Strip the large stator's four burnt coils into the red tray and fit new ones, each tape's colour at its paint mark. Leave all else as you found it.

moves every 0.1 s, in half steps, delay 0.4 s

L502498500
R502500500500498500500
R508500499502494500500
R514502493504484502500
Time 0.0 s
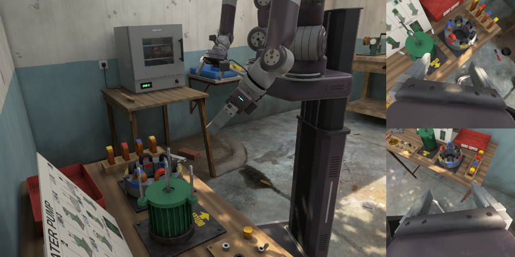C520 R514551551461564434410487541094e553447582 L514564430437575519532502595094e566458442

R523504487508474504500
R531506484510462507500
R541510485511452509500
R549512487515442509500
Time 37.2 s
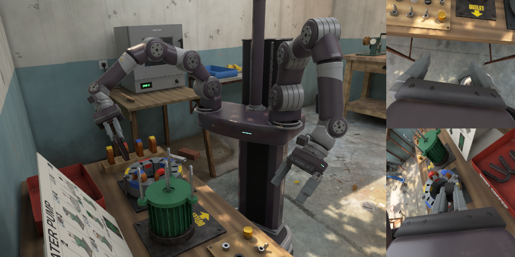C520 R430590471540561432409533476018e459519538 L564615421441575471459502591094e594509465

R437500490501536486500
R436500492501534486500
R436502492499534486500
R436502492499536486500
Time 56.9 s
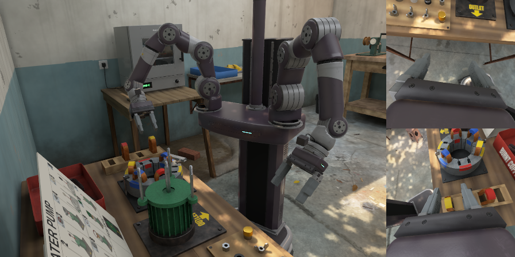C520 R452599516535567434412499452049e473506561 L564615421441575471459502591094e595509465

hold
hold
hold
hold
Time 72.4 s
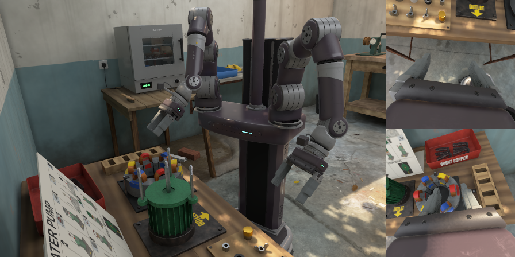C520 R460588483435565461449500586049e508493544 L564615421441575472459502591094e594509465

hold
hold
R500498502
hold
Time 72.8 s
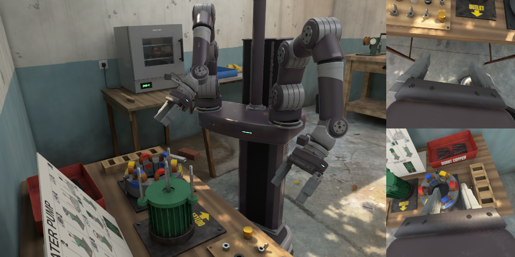C520 R467580488435565461449500586049e511489553 L564615421441575471459502591094e594509465

hold
hold
hold
hold
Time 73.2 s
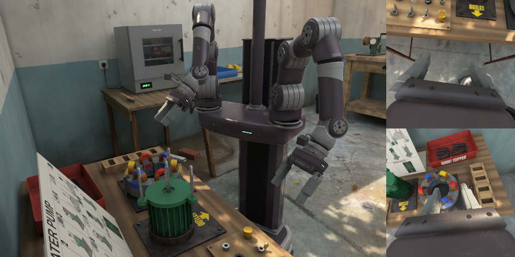C520 R467580487435565461449500586049e511489553 L564615421441575471459502591094e594509465

R498500502
hold
hold
R500498502
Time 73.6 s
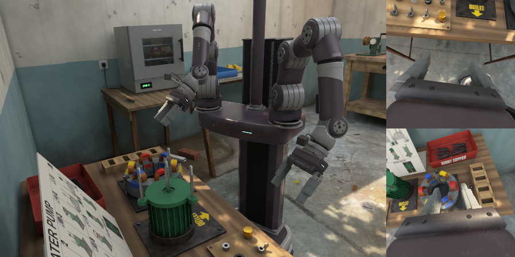C520 R467580487435565461449500586049e511489553 L564615421441575471459502591094e594509465

hold
hold
hold
hold
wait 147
done
